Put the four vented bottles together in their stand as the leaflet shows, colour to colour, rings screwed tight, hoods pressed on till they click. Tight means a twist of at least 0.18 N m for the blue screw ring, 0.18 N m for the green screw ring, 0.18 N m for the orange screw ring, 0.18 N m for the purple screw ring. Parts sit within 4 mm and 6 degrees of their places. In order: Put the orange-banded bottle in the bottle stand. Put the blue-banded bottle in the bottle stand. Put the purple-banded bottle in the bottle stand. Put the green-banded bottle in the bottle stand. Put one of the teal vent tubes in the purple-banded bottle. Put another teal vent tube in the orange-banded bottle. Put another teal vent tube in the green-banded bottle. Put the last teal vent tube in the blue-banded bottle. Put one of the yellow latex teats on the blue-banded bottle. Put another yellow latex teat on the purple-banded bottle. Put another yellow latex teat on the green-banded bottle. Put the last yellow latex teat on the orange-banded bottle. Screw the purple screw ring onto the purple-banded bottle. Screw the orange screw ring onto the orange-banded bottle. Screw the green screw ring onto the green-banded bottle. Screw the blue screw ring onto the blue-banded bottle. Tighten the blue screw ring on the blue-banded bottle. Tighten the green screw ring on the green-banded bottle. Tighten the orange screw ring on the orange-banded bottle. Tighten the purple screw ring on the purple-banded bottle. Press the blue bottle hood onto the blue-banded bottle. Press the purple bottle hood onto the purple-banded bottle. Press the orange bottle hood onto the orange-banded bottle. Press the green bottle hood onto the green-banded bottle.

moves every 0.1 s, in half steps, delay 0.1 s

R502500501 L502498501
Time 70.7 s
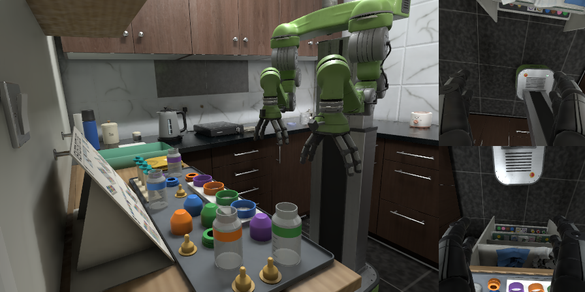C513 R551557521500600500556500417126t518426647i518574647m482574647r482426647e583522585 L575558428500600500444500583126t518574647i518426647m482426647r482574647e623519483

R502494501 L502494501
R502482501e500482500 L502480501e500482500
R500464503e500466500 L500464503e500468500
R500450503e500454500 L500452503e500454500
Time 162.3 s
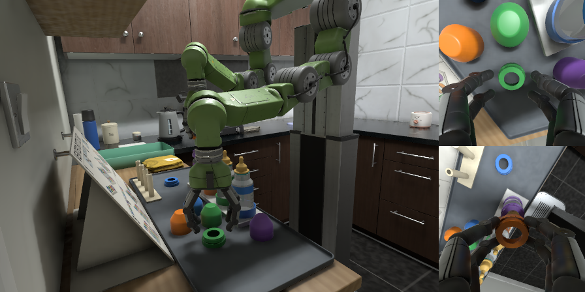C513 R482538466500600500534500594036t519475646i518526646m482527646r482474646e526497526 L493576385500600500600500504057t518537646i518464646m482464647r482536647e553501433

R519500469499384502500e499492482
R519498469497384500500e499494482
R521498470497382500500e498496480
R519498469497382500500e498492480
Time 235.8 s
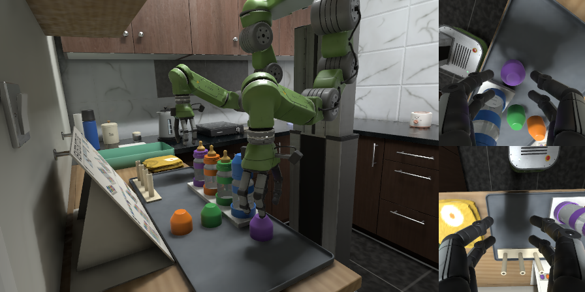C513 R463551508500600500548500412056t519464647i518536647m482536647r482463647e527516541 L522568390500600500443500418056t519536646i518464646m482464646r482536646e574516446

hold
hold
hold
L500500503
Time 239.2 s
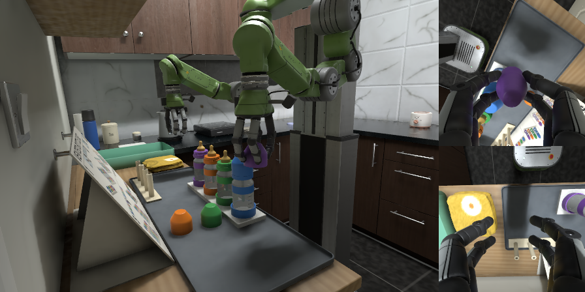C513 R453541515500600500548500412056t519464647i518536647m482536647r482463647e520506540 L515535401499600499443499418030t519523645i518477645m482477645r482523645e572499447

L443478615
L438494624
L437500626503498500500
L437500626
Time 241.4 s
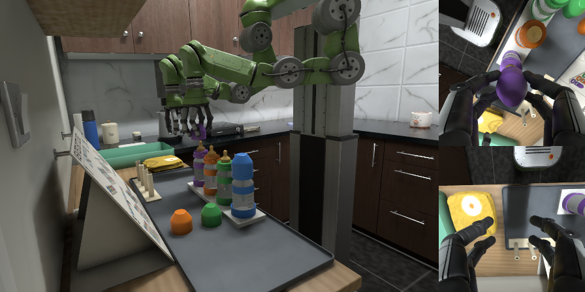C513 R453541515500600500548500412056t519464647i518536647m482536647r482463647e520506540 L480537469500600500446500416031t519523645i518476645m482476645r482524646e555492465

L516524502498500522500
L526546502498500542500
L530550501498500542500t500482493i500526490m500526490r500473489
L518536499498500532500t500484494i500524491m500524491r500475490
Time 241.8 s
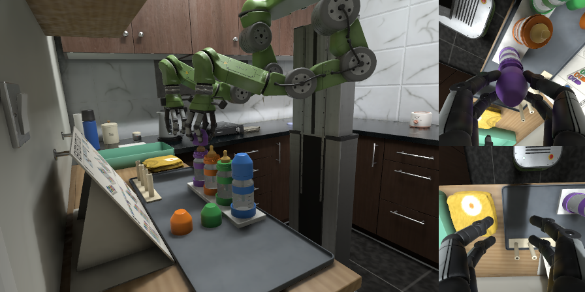C513 R453541515500600500548500412056t519464647i518536647m482536647r482463647e520506540 L483545470477597498448486416032t519524645i518476646m482476645r482524646e570504464

L501524498
L488514499500500500500
L480512500501500483500t499483494
L482510501502500468500
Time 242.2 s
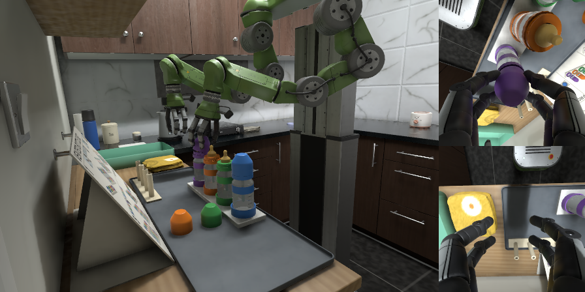C513 R453541515500600500548500412056t519464647i518536647m482536647r482463647e520506540 L481548470478597498448487416034t519525646i518475646m482475645r482525646e570506464

L490508500503500464500t499481493i500528489m500527489r500472489
L502514501501500466500m500528489
L507524501502500478500t499478491i500533486m500532486r500467486
L506532499t499475490i500536483m500536484r500464483
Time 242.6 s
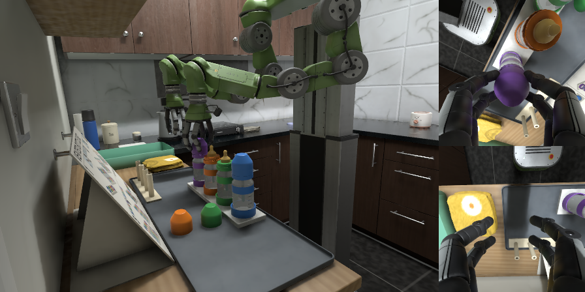C513 R453541515500600500548500412056t519464647i518536647m482536647r482463647e520506540 L480550470499600500446499416035t520525646i518474646m482474645r482526646e557499464

L507530501t499474489i500538482m500537483r500462482
L506528499
R497502498501500498500
L504528501
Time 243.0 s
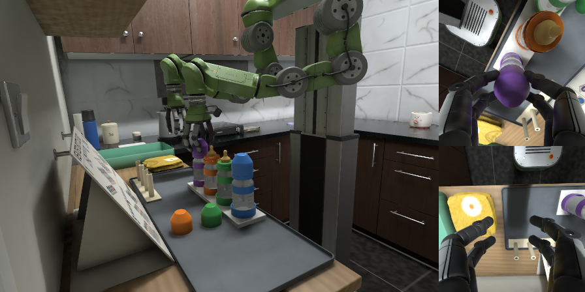C513 R453540515500600500548500412056t519464647i518536647m482536647r482463647e520506540 L480550469499600500446499416034t520525645i518474645m482474645r482526645e556499464

hold
L504526501t499480493i500530489m500529489r500470489
L504514501t500493498i500511497m500511497r500489497
L504502501t500501500i500500501m500500501r500500501
L504500501t500501500i500499500m500499500r500501500
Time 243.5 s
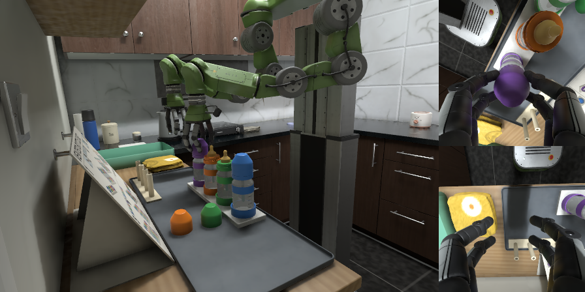C513 R453541515500600500548500412056t519464647i518536647m482536647r482463647e520506540 L480550470500600500446500416036t520526645i518473645m482474645r482527646e556499464

L504498501t500501500i500499500m500499500r500501500
L504496501t500502500i500499500m500498500r500501500
L506492499t499505500i500496500m500495500r500505500
L506482499t499507500i500494500m500494500r500506500
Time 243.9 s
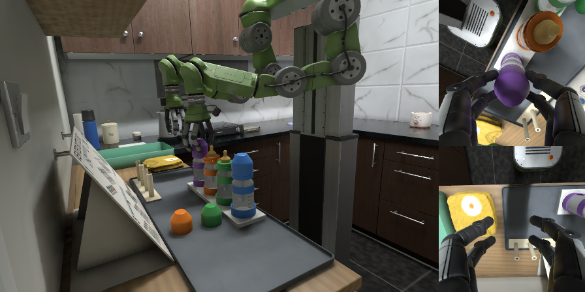C513 R452541515500600500548500412056t519464647i518536647m482536647r482463647e520506540 L480550470500600500446500416041t520528646i518471646m482471646r482529646e557499464

L503468500t499504500i500496500m500496500r500504500
L502450501t499504501i500495501m500495501r500504501
L501440498t499503501m500497501
L499452484500496500500
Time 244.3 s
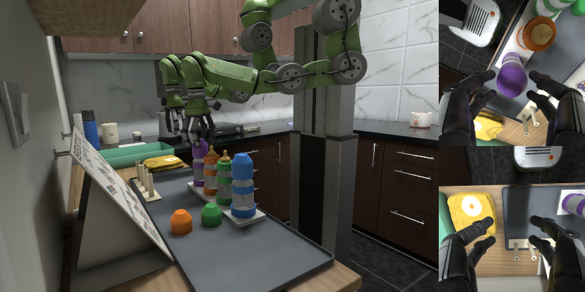C513 R453541515500600500548500412056t519464647i518536647m482536647r482463647e520506540 L480542470500600500446500416053t519535646i518465646m482465646r482535647e556494464

L498472463500490500500i500499500m500499500r500501500
R503498500 L495488435500482500500
L490496409500474500500
L487500386500468500500
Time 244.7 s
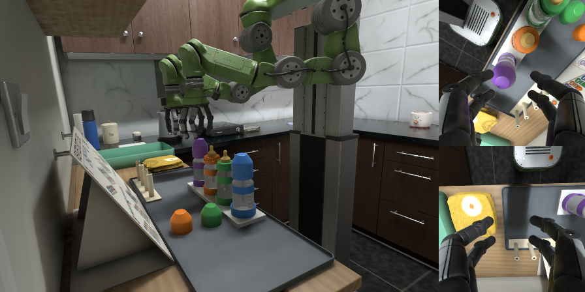C513 R453541515500600500548500412056t519464647i518536647m482536647r482463647e520506540 L479536460500600500455500411056t518536647i518464647m482464647r482536647e554491460

L486506375498466499500
L484522371498464499500
L484544371499464502500
L486574372499464502500
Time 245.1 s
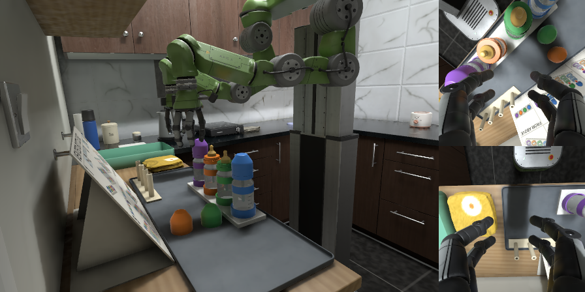C513 R453541515500600500548500412056t519464647i518536647m482536647r482463647e520506540 L475541431501600501482501402056t518536647i518464647m482464647r482536647e548491450

L486598375499464502500
L487608383498466503500
L489600397496472502500
L492574425496480502500
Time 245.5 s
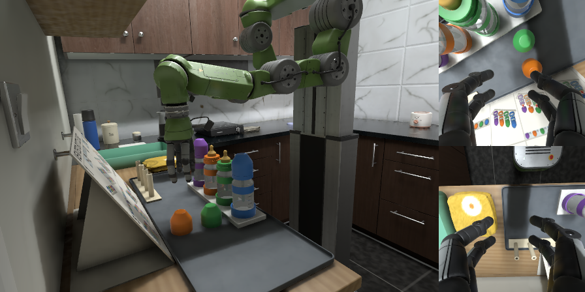C513 R453541515500600500548500412056t519464647i518536647m482536647r482463647e520506540 L473560409501600502503502400056t518536647i518464647m482464647r482536647e541496439

L494544455496486505500
L499520482
L502506497
hold
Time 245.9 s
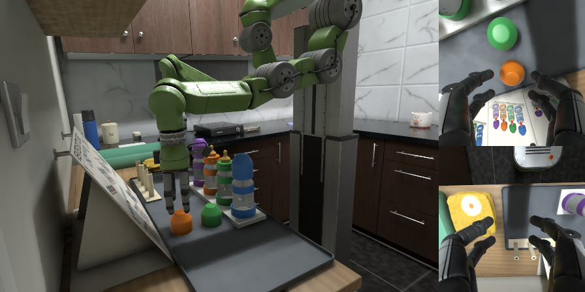C513 R453541515500600500548500412056t519464647i518536647m482536647r482463647e520506540 L471568400500600501512500401056t518536647i518464647m482464647r482536647e540498435

hold
R514482488 L500514503
R528466477e518460499 L500532503e496506499
R538466471e523458500 L502544501e494518498
